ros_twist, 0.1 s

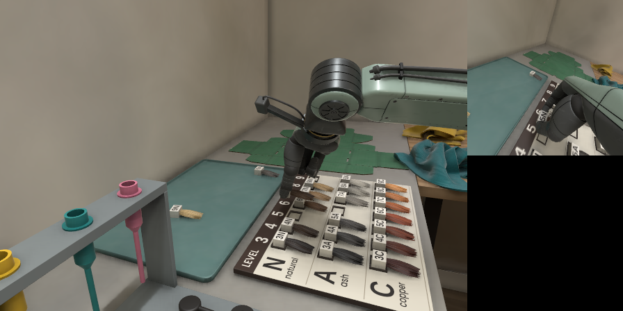R 251 395 874, 8 29 -95, 98 -22 1, 11, tips 19 35 148, 21 77 150, 8 54 76, -14 51 68. Base. Camera -369 423 1149, 94 12 -32, 12 -99 -3

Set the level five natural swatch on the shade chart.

twist: {linear: {x: -0.050, y: -0.049, z: -0.059}, angular: {x: 0.00, y: -0.03, z: -0.18}}
gripper: {position: 0.000}
thumb: {thumb_x: 0.000, thumb_y: 0.000, thumb_z: 0.000}
index: {index_x: 0.000, index_y: 0.000, index_z: 0.000}
middle: {middle_x: 0.000, middle_y: 0.000, middle_z: 0.000}
ring: {ring_x: 0.000, ring_y: 0.000, ring_z: 0.000}
cmd_vel: {linear: {x: 0.000, y: 0.000}, angular: {z: 0.00}}
